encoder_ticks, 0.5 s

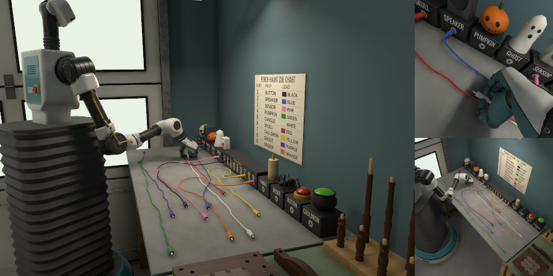R joints 13 11 92 2 -67 39, 522 -312 -4, 9 23 -97, 84 -54 -5, 2, tips 18 32 105, 19 54 107, 7 43 74, -10 40 65, -21 39 59. Torso joints 327. Base. Camera -671 -1406 419, 76 62 -19, 63 -78 -2
2192,2178,3100,2074,1287,2494,2,18,32,105,19,54,107,7,43,74,-10,40,65,-21,39,59,327,0,0,2048

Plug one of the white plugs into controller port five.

2194,2181,3122,2077,1261,2495,0,19,45,100,21,43,101,7,43,68,-10,40,60,-20,40,55,327,0,0,2048
